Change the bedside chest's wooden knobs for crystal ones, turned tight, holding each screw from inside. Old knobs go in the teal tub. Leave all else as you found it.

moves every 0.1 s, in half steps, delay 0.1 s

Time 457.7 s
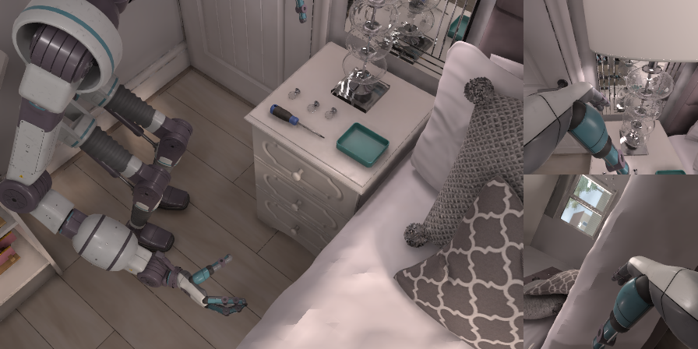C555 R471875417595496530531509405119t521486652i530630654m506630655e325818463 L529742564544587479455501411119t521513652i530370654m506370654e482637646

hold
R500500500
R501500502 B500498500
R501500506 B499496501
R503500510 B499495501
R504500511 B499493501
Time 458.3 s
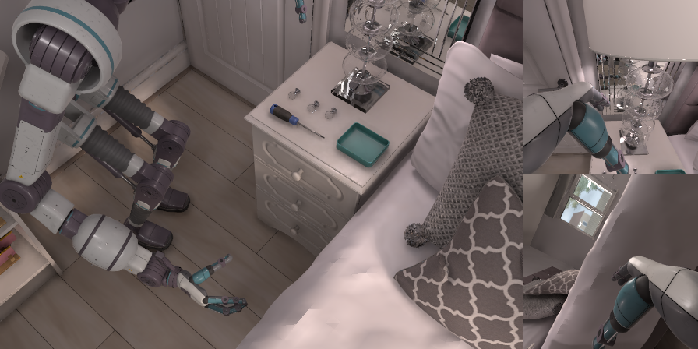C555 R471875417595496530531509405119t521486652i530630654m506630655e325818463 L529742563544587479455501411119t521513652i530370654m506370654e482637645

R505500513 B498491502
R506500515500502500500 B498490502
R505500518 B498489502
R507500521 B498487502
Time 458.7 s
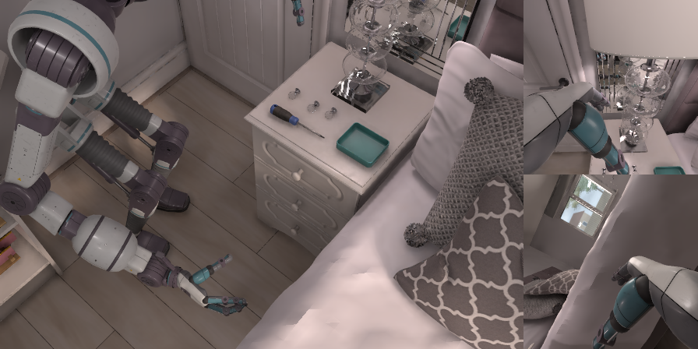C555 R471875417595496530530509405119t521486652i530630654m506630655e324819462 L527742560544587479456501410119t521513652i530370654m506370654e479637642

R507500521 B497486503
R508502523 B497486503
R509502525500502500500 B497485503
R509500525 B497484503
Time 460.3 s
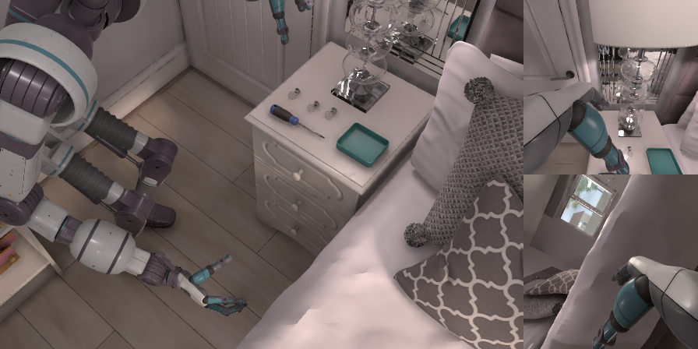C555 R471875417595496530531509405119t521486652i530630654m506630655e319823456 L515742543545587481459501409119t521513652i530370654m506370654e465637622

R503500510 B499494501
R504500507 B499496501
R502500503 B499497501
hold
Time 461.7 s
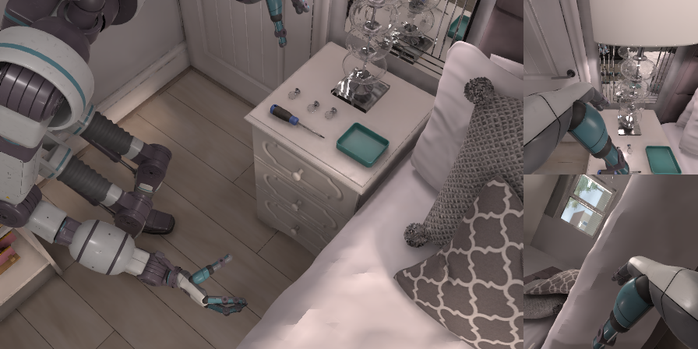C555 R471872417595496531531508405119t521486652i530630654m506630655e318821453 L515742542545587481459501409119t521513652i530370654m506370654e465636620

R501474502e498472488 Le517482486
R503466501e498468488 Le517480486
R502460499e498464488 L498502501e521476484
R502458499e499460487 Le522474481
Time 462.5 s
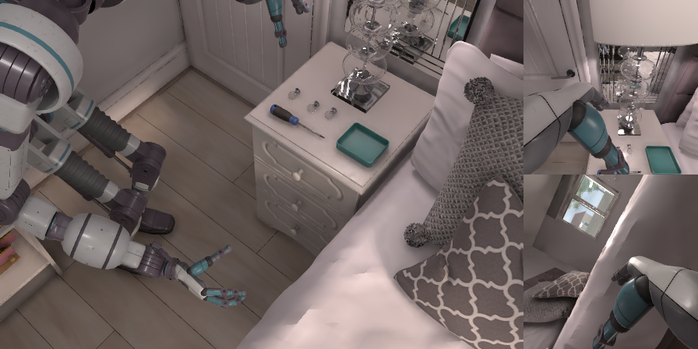C555 R472857417595496531531509405119t521486652i530630654m506630655e317806448 L515742541545587481459501409119t521513652i530370654m506370654e473625613

R498464501e499462489 L500500500e517478481
R498470501e499466489 L500500500e515482485
R498476501e499472489 Le511484487
R497482499e497478490 L500498500e509488491
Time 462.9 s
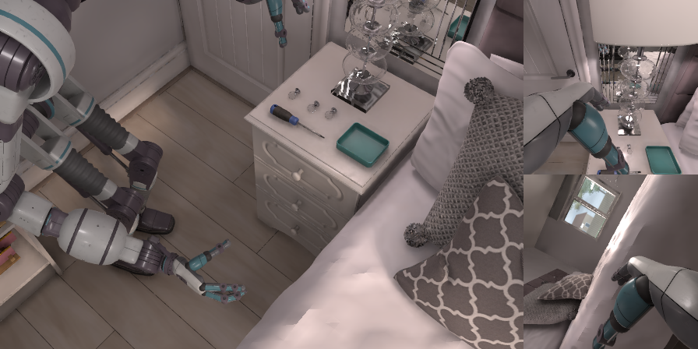C555 R471849417595496531531508405119t521486652i530630654m506630655e317798446 L514742542545587481459501409119t521513652i530370654m506370654e477621609

R497490499e498484492 L500496500e504490495
R498496501501500502500e498490492
Re497496495
L500500500
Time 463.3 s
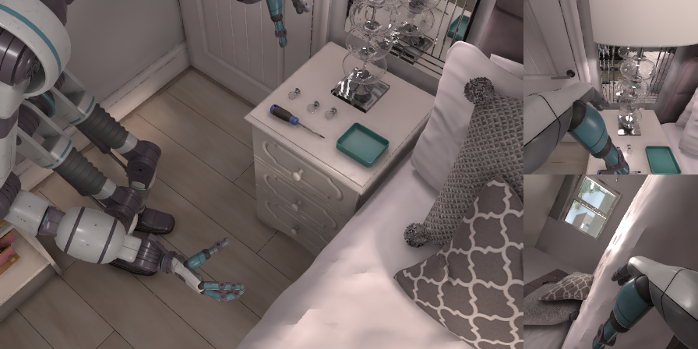C555 R471848417595496531531509405119t521486652i530630654m506630655e316796444 L514742541545587481459501409119t521513652i530370654m506370654e478620608

R500498500
hold
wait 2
L499500503498498501500
L501502506496496500500
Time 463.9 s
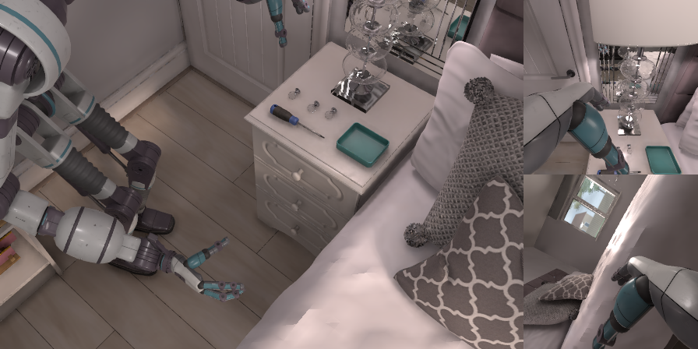C555 R471848417595496531531509405119t521486652i530630654m506630655e316796444 L514742541545587481459501409119t521513652i530370654m506370654e477620608

L502504508492494502500
L501508511489492501500e494506522
L502510515488490502500e491508525
L503510517484486504500e489512534
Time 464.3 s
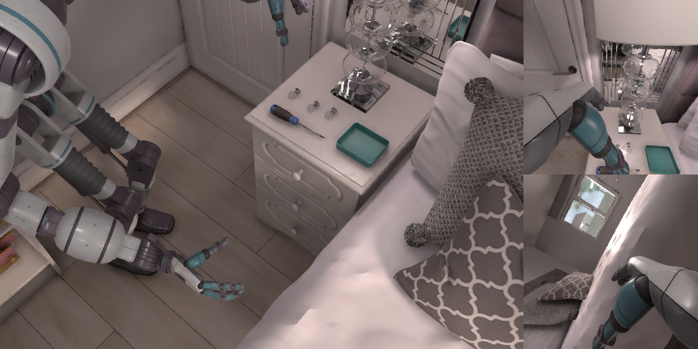C555 R471848417595496531531509405119t521486652i530630654m506630655e316796444 L515743543545586477464494407119t521513652i530370654m506370654e476622613

L501512518481484503500e487516542
L500514521479482503500e484518545
L501518522475480505500e481522552
L502516524473478506500e476524557
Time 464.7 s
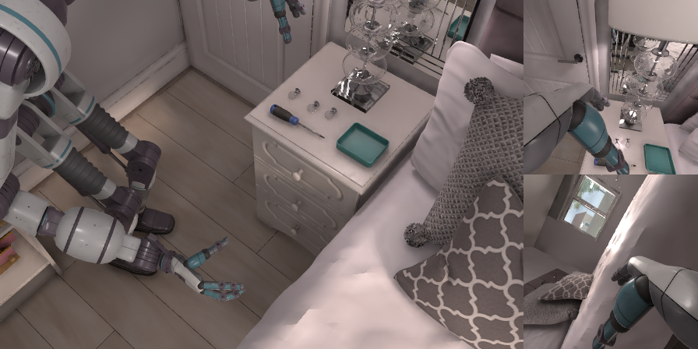C555 R471848417595496531531509405119t521486652i530630654m506630655e316796444 L515746547546583469478477405119t521513652i530370654m506370654e473626623

L500520525472474507500e477530558
L500522525469472506500e474534565
L500524525466472505500e470536565
L497526524464470506500e466540567
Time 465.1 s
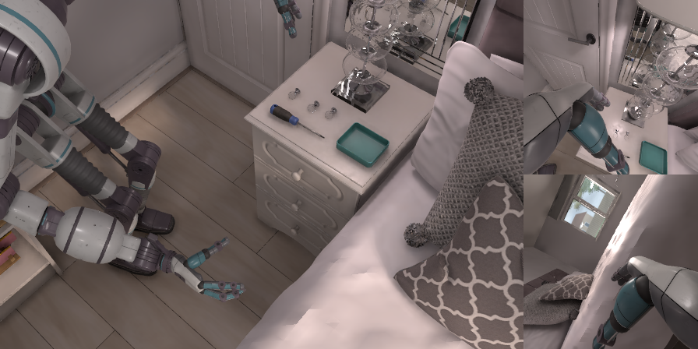C555 R471848417595496531531509405119t521486652i530630654m506630655e316796444 L515750552549578462496458409119t521514652i530370654m506370654e468633636

L495526524464468509500e463546566
L495528524462466510500e460550568
L496528521459464509500e455554568
L495526519459462509500e454556565
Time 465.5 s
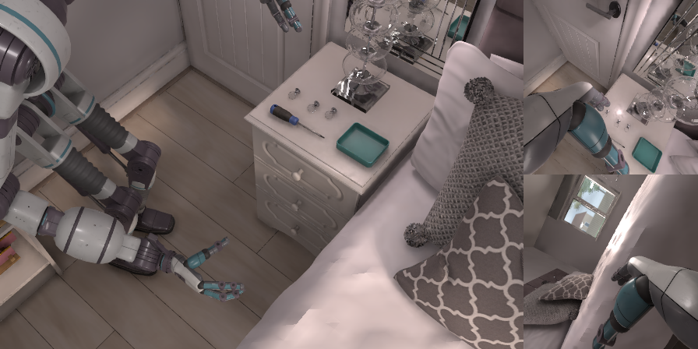C555 R471848417595496531531509405119t521486652i530630654m506630655e316796444 L515756556555570454520436426119t521514652i530370654m506370654e460644650

L494528517459462509500e453562563
L494528515457462510500e449564560
L493528513456462511500e445568558
L492528511457462513500e445572553
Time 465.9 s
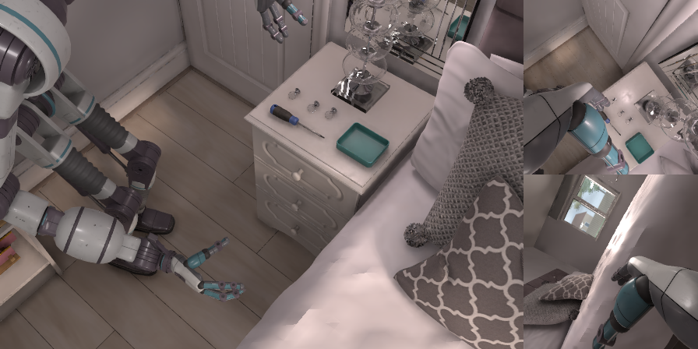C555 R471848417595496531531509405119t521486652i530630654m506630655e316796444 L514761559564559452543420459119t521514652i530370654m506370654e449657663

L491526509457462513500e443572550
L492526507457462513500e441576546
L493524504457462513500e442580539
L494524501457462513500e443582534
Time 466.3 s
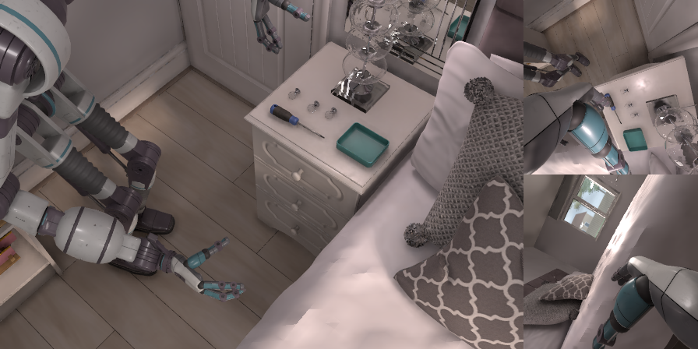C555 R471848417595496531531509405119t521486652i530630654m506630655e316796444 L513767561574550455558419505119t521514652i530370654m506370654e438673672

L495522498458464512500e443578529
L495520498459466513500e443576525
L494520497459468513500e443578520
L495518496459468513500e445574517
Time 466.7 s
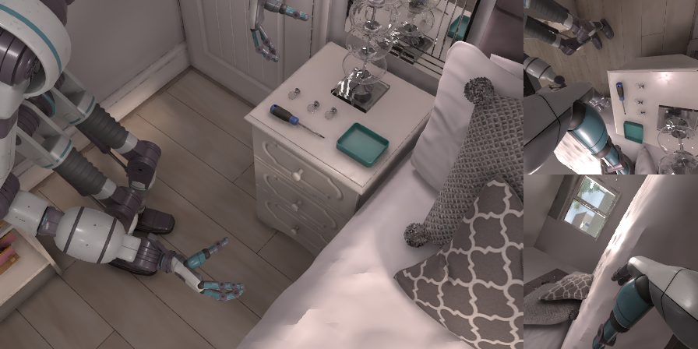C555 R471848417595496531531509405119t521486652i530630654m506630655e316796444 L512771561580546461560430540119t521514652i530370654m506370654e426689678

L496516497461470512500e447572511
L497514495463472511500e448572509
L497512495466474512500e454568503
L497512495469476510500e457560501
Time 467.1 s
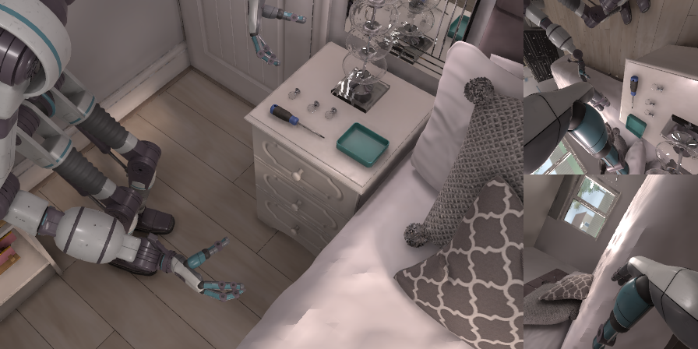C555 R471848417595496531531509405119t521486652i530630654m506630655e316796444 L512774560584544468552454573119t521514652i530370654m506370654e416703680

L497512495471478509500e461554499
L499510494473482508500e464552497
L499510494475484509500e469546497
L500506496477484508500e473536497
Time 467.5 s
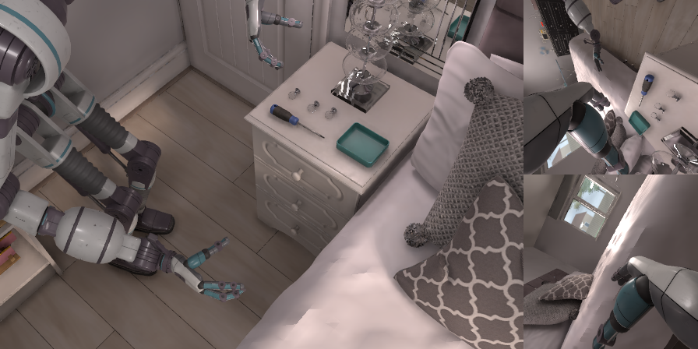C555 R471848417595496531531509405119t521486652i530630654m506630655e316796444 L511776559585544472542474587119t521514652i530370654m506370654e408714679

L498506497481486506500
L498506497484490504500
L498504497487492505500
L501502497490494503500
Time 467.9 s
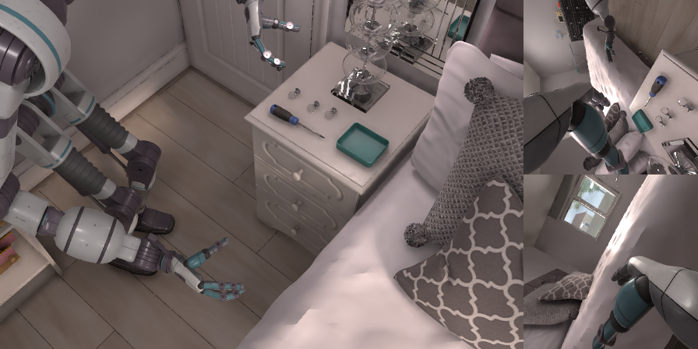C555 R471848417595496531531509405119t521486652i530630654m506630655e316796444 L511777558586545473536486592119t521514652i530370654m506370654e404720678

L502500499494496501500
L500500500
hold
L499500498500500500500
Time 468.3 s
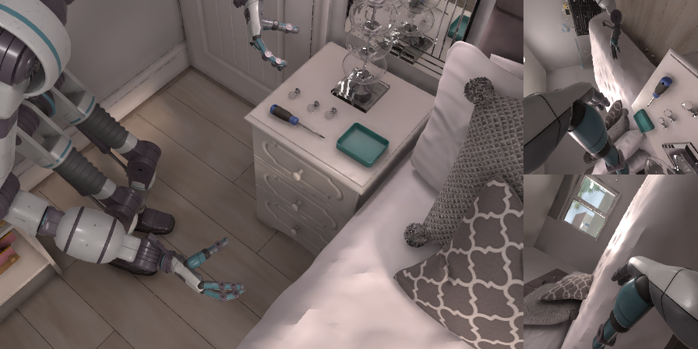C555 R471848417595496531531509405119t521486652i530630654m506630655e316796444 L511777558586545474534490594119t521514652i530370654m506370654e402722678

hold
hold
hold
L502500499498498501500e501498502
L502498499494496501500
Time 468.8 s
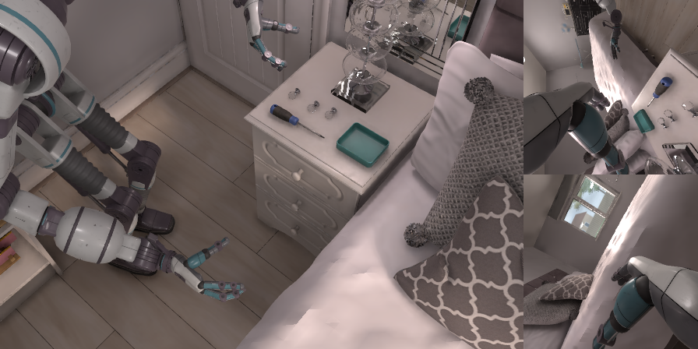C555 R471848417595496531531509405119t521486652i530630654m506630655e316796444 L511777558586545474533490594119t521514652i530370654m506370654e402722678

L503498496488494502500
L503496494483490503500
L505494493477486504500e479534491
L505494493472484504500e478534489
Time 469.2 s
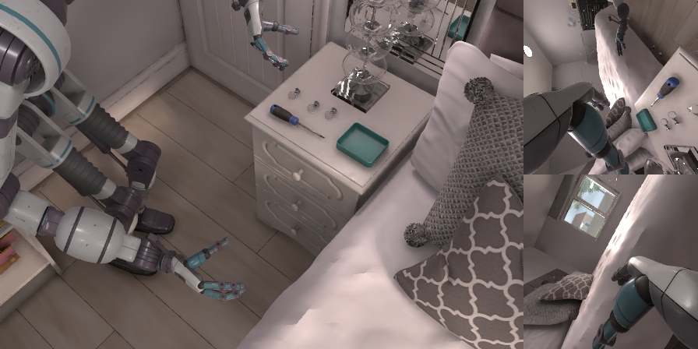C555 R471848417595496531531509405119t521486652i530630654m506630655e316796444 L512776557586544475526503596119t521514652i530370654m506370654e399727676

L508492493468482504500e474540487
L510490492464480506500e469552481
L510492494460476506500e466558476
L513490495456474506500e463562470
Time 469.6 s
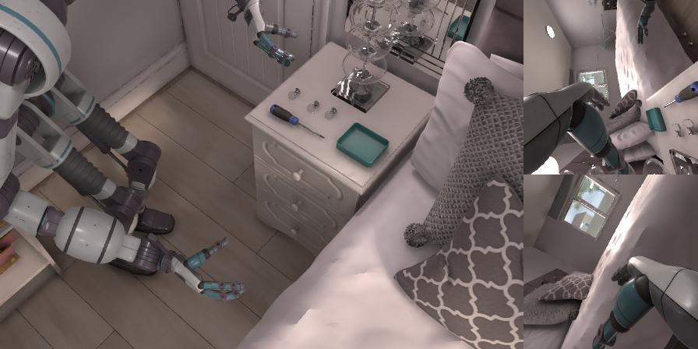C555 R471848417595496531531509405119t521486652i530630654m506630655e316796444 L514774556588542477511529595119t521514652i530370654m506370654e393738673

L515492498454472507500e463568466
L514492501451470507500e463568461
L515496503449468508500e461572455
L515498506446468509500e459578447
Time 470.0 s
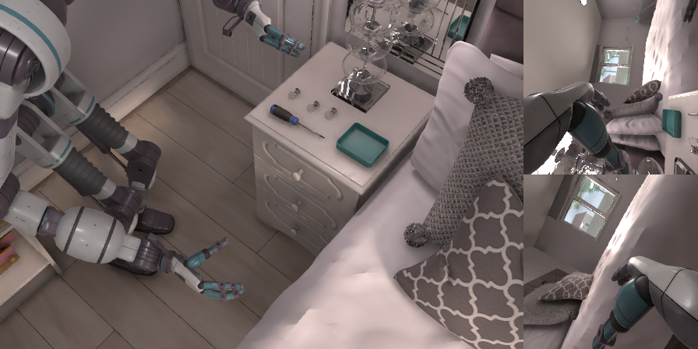C555 R471848417595496531531509405119t521486652i530630654m506630655e316796444 L517773556589541481491557581119t521514652i530370654m506370654e385752665

L515502510446468509500e459578443
L511508512446466509500e461578437
L510514513446464509500e462576432
L508520514445466512500e465572428
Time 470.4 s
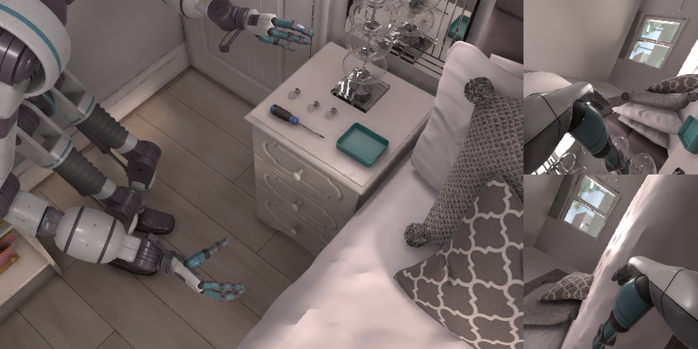C555 R471848417595496531531509405119t521486652i530630654m506630655e316796444 L521774559590542486469582547119t521514652i530370654m506370654e377768653

L507526512447466511500e468568426
L502532508449466512500e472564424
L498534505449466512500e473560423
L495538503452468513500e476554424
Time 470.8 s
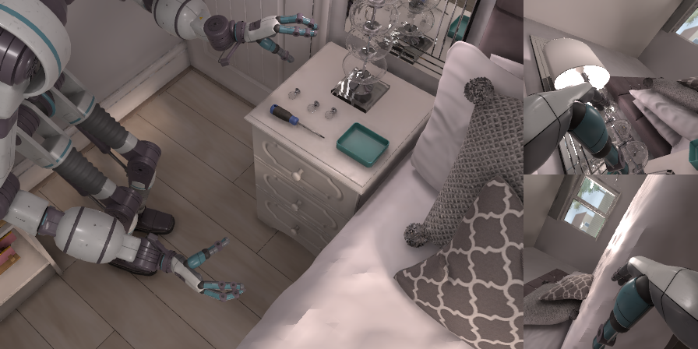C555 R471848417595496531531509405119t521486652i530630654m506630655e316796444 L522780561588546491454589503119t521514652i530370654m506370654e371781637

L493540499457470513500e479550425
L492542493459472513500e483544427
L490542490463474511500e487538432
L489538488467478511500e488532438
